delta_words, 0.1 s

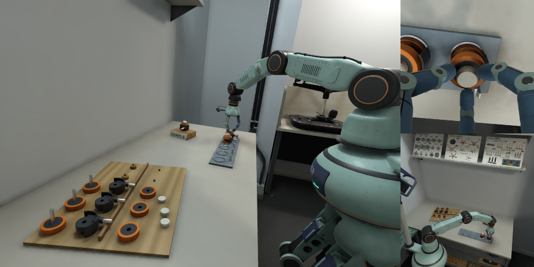R 216 315 1200, -1 100 -1, 62 1 78, 30, tips 0 -23 146, 19 11 146, -20 11 146. Base. Camera 391, 2 29 96, 100 -9 0

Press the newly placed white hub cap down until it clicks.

R up 11 open 4t500498500i501501500m499501500
